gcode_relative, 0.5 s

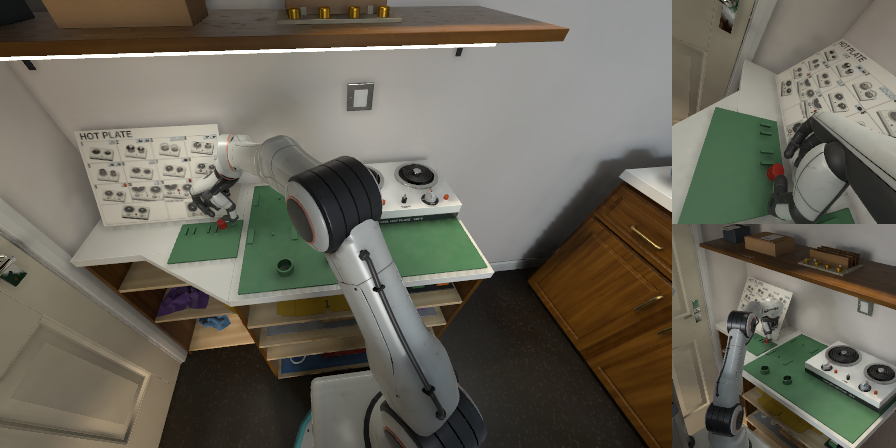R 657 448 42, 0 0 -100, 49 87 0, 19, tips 24 38 154, 24 95 156, 9 61 105, -14 57 94, -31 55 85. Base. Head -7 46. Camera 22 148 631, 69 -8 -72, -12 -99 0

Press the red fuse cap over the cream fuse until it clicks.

G91 G1 X0.6 Y0.4 Z-12.9 A0.0 B0.0 C0.0 S18.6
